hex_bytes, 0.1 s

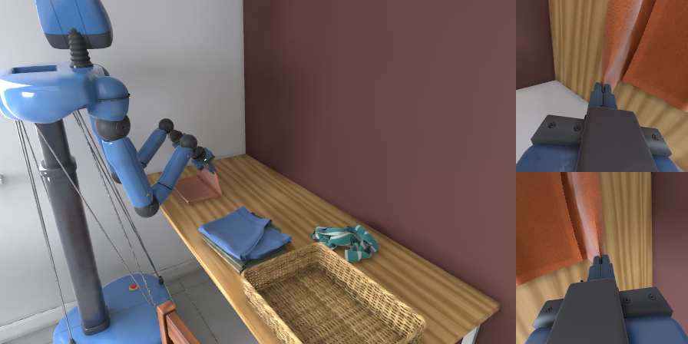R -219 663 1571, 37 79 50, 69 -59 42, 4. L -346 666 1789, 52 80 29, -69 60 -42, 6. Base. Camera 805, 0 39 92, 100 0 0

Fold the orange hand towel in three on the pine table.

7FB7747DD7E48087FEFDA80687E7DB8378127F5ED2800800800
